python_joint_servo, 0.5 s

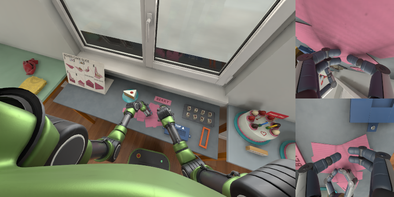R joints -32 -2 86 -23 -51 -136, 457 -18 41, -1 6 -100, -100 2 1, 14, tips 0 -16 130, 12 15 131, -12 15 131. L joints -3 0 71 30 -35 -158, 493 71 7, 1 -67 -74, 92 30 -26, 12, tips 0 13 127, 12 -17 129, -12 -15 130. Torso joints 752. Base. Camera 94 13 960, 48 10 -87, 21 -98 0
right.servo_j([-0.553, -0.033, 1.500, -0.409, -0.882, -2.374])
right.gripper.move(0.014)
right.move_thumb(0.000, -0.016, 0.130)
right.move_index(0.012, 0.015, 0.131)
right.move_middle(-0.012, 0.015, 0.131)
left.servo_j([-0.060, -0.006, 1.242, 0.525, -0.605, -2.766])
left.gripper.move(0.012)
left.move_thumb(0.000, 0.013, 0.127)
left.move_index(0.012, -0.017, 0.129)
left.move_middle(-0.012, -0.015, 0.130)
torso.move(0.752)
base.move(0.000, 0.000, 0.000)

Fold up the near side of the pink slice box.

right.servo_j([-0.674, -0.257, 1.605, -0.591, -0.556, -2.359])
right.gripper.move(0.015)
right.move_thumb(0.000, -0.017, 0.130)
right.move_middle(-0.012, 0.016, 0.130)
left.servo_j([-0.061, -0.001, 1.216, 0.539, -0.590, -2.784])
left.gripper.move(0.018)
left.move_thumb(0.000, 0.021, 0.133)
left.move_index(0.012, -0.013, 0.133)
torso.move(0.751)
